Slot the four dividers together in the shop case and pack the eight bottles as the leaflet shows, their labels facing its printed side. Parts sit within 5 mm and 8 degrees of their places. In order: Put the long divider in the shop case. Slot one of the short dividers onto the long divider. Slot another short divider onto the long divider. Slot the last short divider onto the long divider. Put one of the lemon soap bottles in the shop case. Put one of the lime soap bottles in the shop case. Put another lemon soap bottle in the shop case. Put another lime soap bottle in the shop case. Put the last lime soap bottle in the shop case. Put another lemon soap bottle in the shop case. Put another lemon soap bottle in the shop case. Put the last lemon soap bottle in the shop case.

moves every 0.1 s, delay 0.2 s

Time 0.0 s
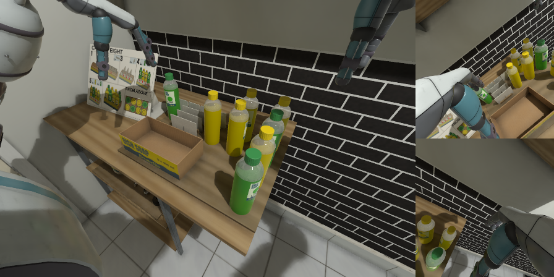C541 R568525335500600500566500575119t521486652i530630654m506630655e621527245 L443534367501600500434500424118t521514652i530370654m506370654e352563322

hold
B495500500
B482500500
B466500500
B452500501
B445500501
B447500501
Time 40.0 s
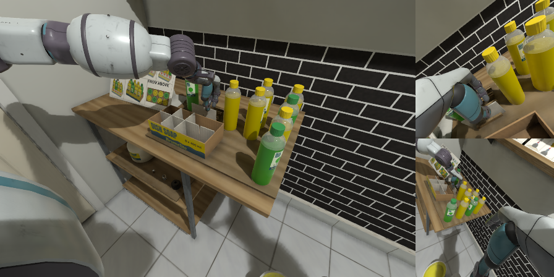C541 R590525276500600500502500600119t521486652i530630654m506630655e641529167 L499585402504600506447507415013t521459653i530425654m506425654e373515344

L500504500
hold
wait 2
Lt500496500i500502500m500504500
Lt500494500i500504500m500505500
Lm500505500
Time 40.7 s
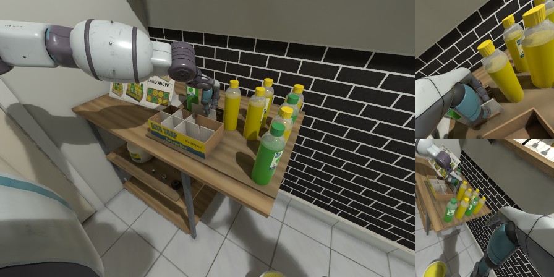C541 R590525276500600500502500600119t521486652i530630654m506630655e641529167 L499588402504600506447508415013t521459653i530425654m506425654e373515344

Lt500495500i500504500m500505500
Lt500496500i500504500m500505500
Lt500496500i500504500m500505500
Lt500501500i500505500m500500499
Lt500498499i500501500m500502499
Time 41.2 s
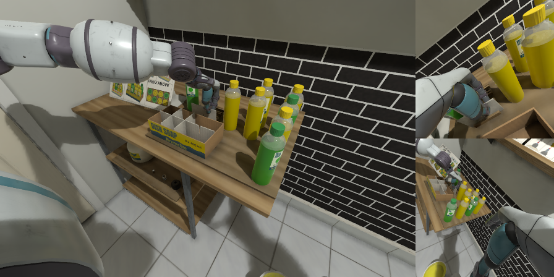C541 R590525276500600500502500600119t521486652i530630654m506630655e641529167 L499588402504600507447508415001t521453654i530431655m506432655e373515344

Lt500494498i500502499m500503499
Lt501489497i500503498m500504499
Lt501488497i499504498
Li499505498
L500496500t501490497m501504498
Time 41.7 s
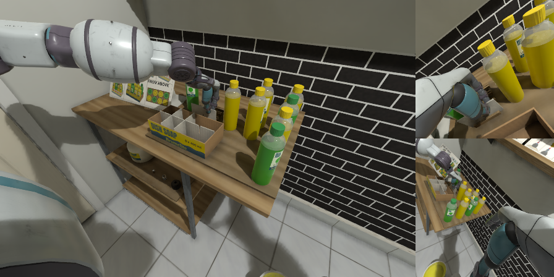C541 R590525276500600500502500600119t521486652i530630654m506630655e641529167 L499588402504600506447508415000t521452653i530432654m505433655e373515344

L500488500m501505498
L500479500500501500500i500505498
L499473498500504500500
L498468494500511500500
L497464490500519500500
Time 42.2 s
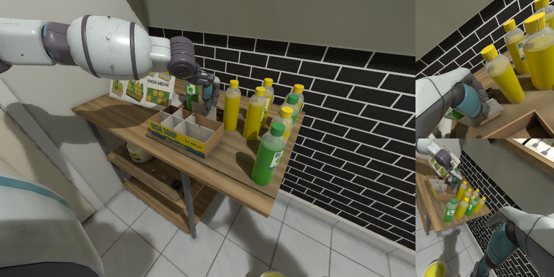C541 R590525276500600500502500600119t521486652i530630654m506630655e641529167 L499582402504600506446508416000t522451653i529432654m506433655e372515343

L496465486500525501500
L495470483500527501500
L493477480500529501500
L491483476500532501500
L488488471500534501500
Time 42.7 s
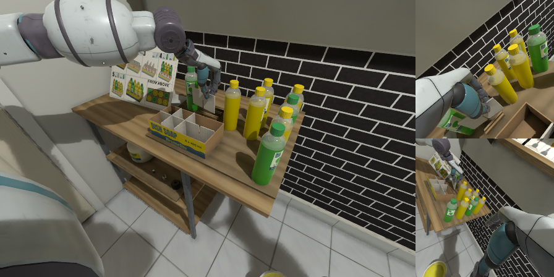C541 R590525276500600500502500600119t521486652i530630654m506630655e641529167 L497566395505600506419508442000t522451653i530431654m506433655e364520338

L486492468500536501500
L486494466500537501500
L486495466500537501500
L486498466500535501500
L487500469499532500500
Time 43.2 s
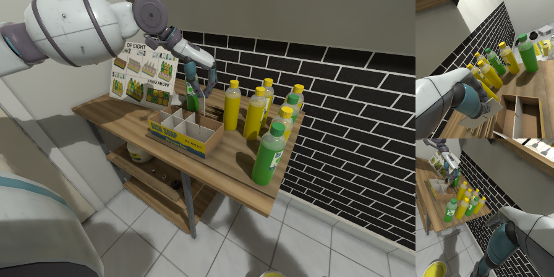C541 R590525276500600500502500600119t521486652i530630654m506630655e641529167 L491560380507600506400507499000t522451653i530431654m506433655e360528335

L488502473499529501500
L490505477499525501500
L493509482499519501500
L495512487499513501500
L496512492499508501500
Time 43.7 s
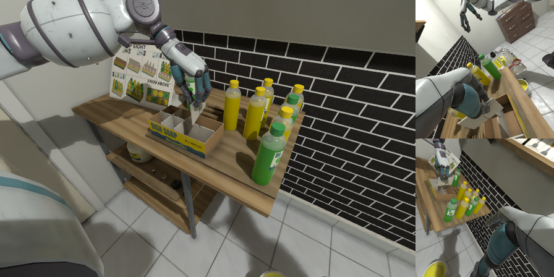C541 R590525276500600500502500600119t521486652i530630654m506630655e641529167 L485561366510599504412507548000t522451653i530431654m506433655e359529334

L498510496499504501500
L499507499
hold
hold
hold
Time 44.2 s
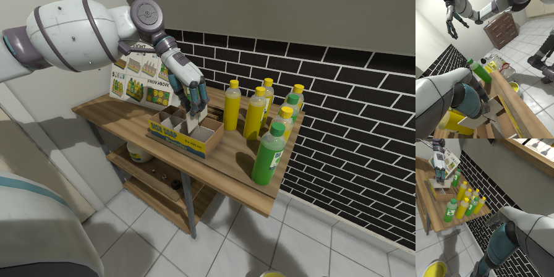C541 R590525276500600500502500600119t521486652i530630654m506630655e641529167 L483565363509600502418506556000t522451653i530431654m506433655e359529334

L500502500501502499500
L501505500502504499500
L501505500502504499500
L500504500
L500506500501501499500
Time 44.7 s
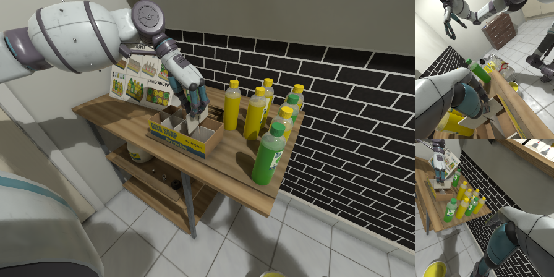C541 R590525276500600500502500600119t521486652i530630654m506630655e641529167 L484567363510599503420506559000t522451653i530431654m506433655e359529335

L500508500
L499507499
L498505498
L499505498
L500507500
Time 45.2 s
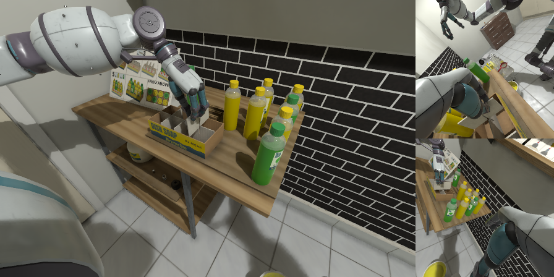C541 R590525276500600500502500600119t521486652i530630654m506630655e641529167 L483570362511599504420506560000t522451653i530431654m506433655e359531334

L501510502498500502500
L502512505496500503500
L503513505496500503500
L502514503497500502500
L501515501e503502504
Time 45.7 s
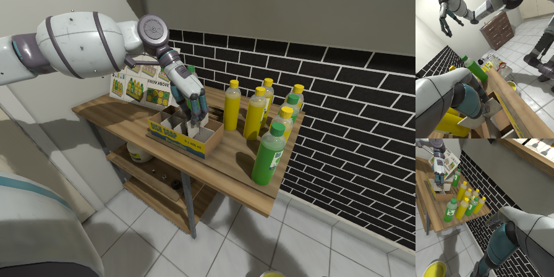C541 R590525276500600500502500600119t521486652i530630654m506630655e641529167 L484575364508600500420506560000t522451653i530431654m506433655e361527336

L500515500t500491497m500504498
L500517500
L500516500
L500514500
L500512500
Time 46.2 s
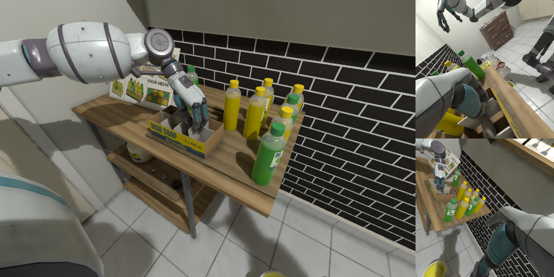C541 R590525276500600500502500600119t521486652i530630654m506630655e641529167 L484583364507600499420506560000t522451653i530432654m506433655e361528336

L500508500
L500505500
L500502500
hold
hold
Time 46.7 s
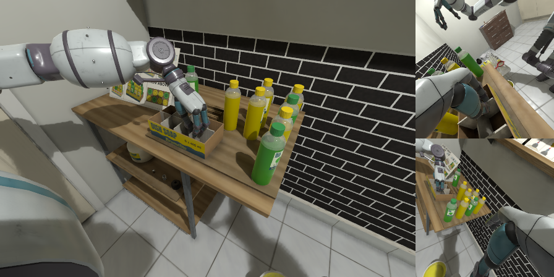C541 R590525276500600500502500600119t521486652i530630654m506630655e641529168 L484586364507600499420506560000t522451653i530431654m506433655e361529336

Lt500495498i500503499m500502499
L500500500t501500500i500501500m500501500
L500499500t500501500i500499500m500499500
L500498500i500499500
L500492500t500501500i500499500m500498500
L500485500i500498500
L502479500500498500500t500505500i500495500m500495500
L505476501500494500500t500508500i500491500m500491500
L512473504500485500500t500511499i500489500m500489499
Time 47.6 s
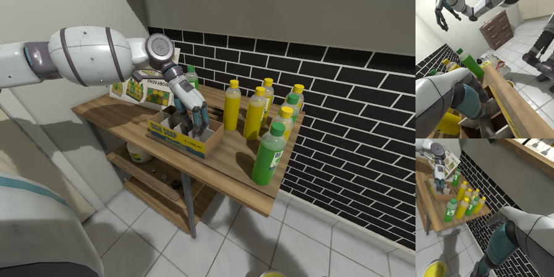C541 R590525276500600500502500600119t521486652i530630654m506630655e641529167 L484582364507600499420507560003t522454654i530429654m506431655e361528336

L519473506500476500500t500511499i500488500m500488499
L525474508500469500500t500512500i500488500m500489500
L527477508500466500500t500512500i500488500m500489500
L528478508500465500500t500509500m500491500
L528480507501465500500i500496500
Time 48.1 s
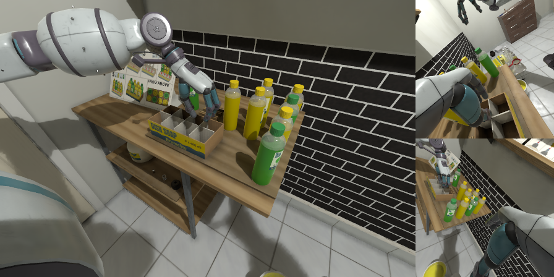C541 R590525276500600500502500600119t521486652i530630654m506630655e641529168 L493569366506600501404506527034t522469653i530413654m506415654e362525336

L528480508501465501500i501500500
L529480508500464500500i500501500
L529481508500464500500e525459510
L529481508500465500500
L529482508500465500500
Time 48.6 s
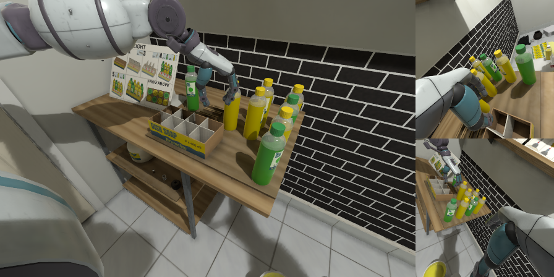C541 R590525276500600500502500600119t521486652i530630654m506630655e641529168 L506559370503600502406503466047t521476653i530407654m506407654e370509340

L529481509501465500500
L529482509501465501500
L530483509500465500500
L532485509500464500500e564450503
L533487509500465500500
